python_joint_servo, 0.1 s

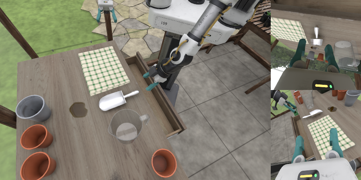R joints 103 33 16 131 -128 -65 -162, 225 -399 1113, 79 41 -46, 48 -88 4, 72. L joints -23 45 4 107 -105 -19 -103, 443 -87 1014, 17 -47 -87, 85 51 -11, 53. Torso joints 830. Camera 801 -39 1511, -50 -15 -85, -36 93 5
right.servo_j([1.806, 0.573, 0.278, 2.285, -2.239, -1.131, -2.819])
right.gripper.move(0.072)
left.servo_j([-0.406, 0.794, 0.061, 1.875, -1.828, -0.331, -1.799])
left.gripper.move(0.053)
torso.move(0.830)

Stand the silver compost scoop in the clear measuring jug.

right.servo_j([1.806, 0.574, 0.278, 2.284, -2.239, -1.132, -2.819])
left.servo_j([-0.591, 0.926, -0.033, 1.723, -1.849, -0.227, -1.514])
left.gripper.move(0.050)
